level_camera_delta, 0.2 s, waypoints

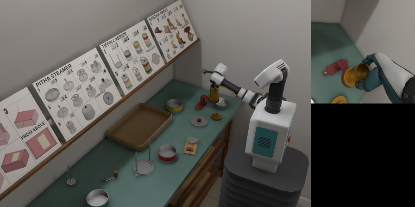R 403 1279 2042, -1 100 0, 12 0 99, 52, tips 17 13 125, 24 80 125, 6 79 125, -10 43 56, -22 42 51. Base. Camera 1457, 0 57 82, 100 0 0

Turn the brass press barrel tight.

R498499500500553499485t503522497i499487498m500488497r500500500l501499501 B500500500
